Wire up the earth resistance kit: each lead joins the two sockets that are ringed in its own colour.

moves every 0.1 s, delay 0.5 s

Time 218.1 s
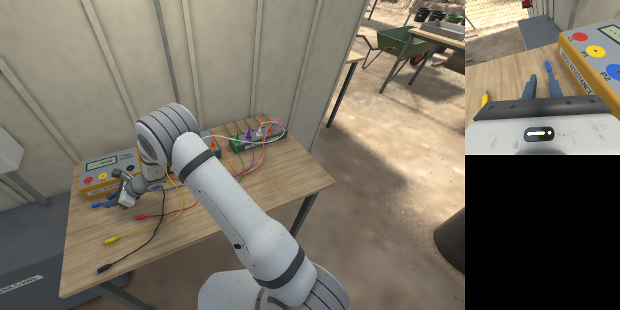C546 R378674352414550488486500599024e466569324

R497508500
hold
hold
R500501500500500500476
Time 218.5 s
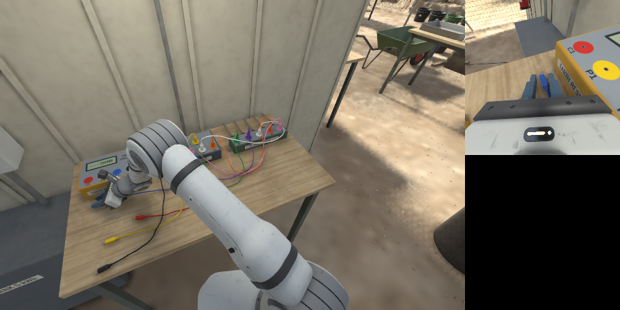C546 R367679354414550489487500599024e462577324

hold
hold
hold
hold
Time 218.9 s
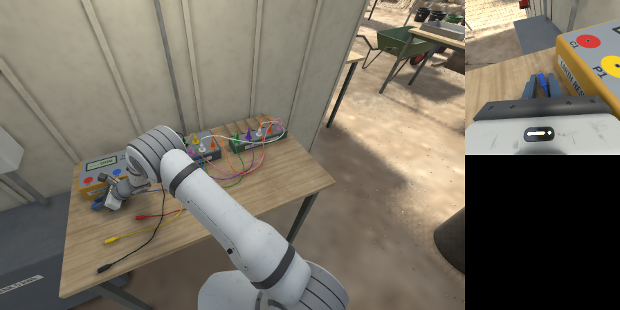C546 R366682354414550489487500599024e461579324

hold
R500496500
R500488499500500499500
R501473498502499497500
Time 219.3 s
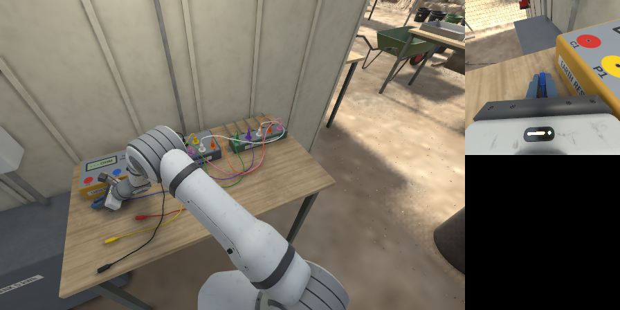C546 R366682354414549489487500599012e461579324

R502462496504497494500
R501460495508493488500
R501466495512490482500
R501471498514489480500
R502473502514489481500
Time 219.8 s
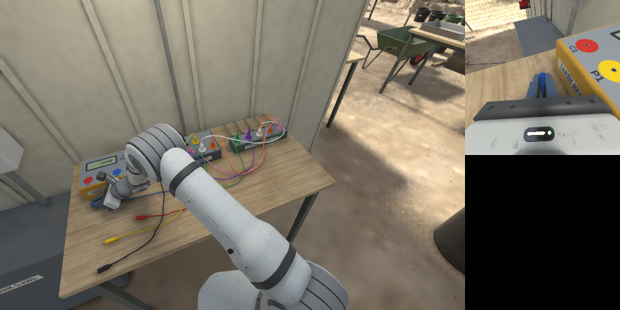C547 R366677353415551489487499599012e462575323

R504476505514489480500
R506478508515489479500
R508479512516488478500
R510480516516487477500
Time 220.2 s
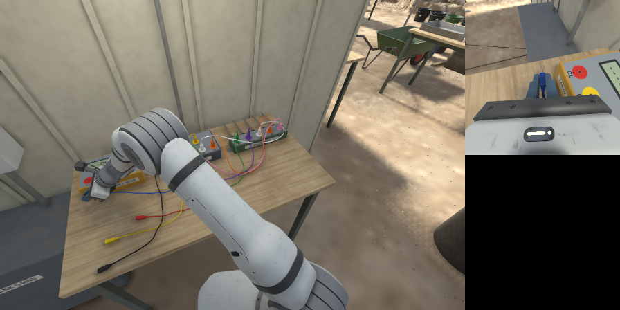C546 R367662352429570488473489596012e466562316

R512484520517488477500
R514486523517488477500
R514488524517487477500
R514490525517487476500
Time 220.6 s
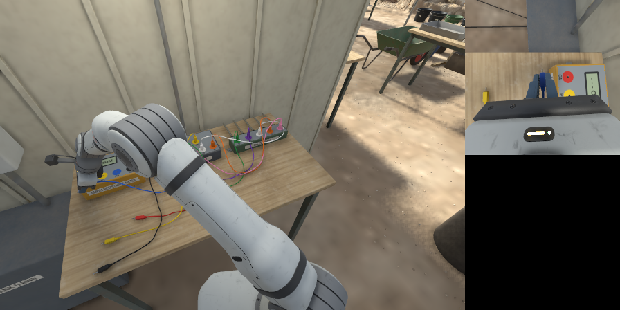C546 R369652355454589496453480586012e465559311

R514493525517488476500
R515494525517488477500
R516499527516487477500
R516504528516487477500
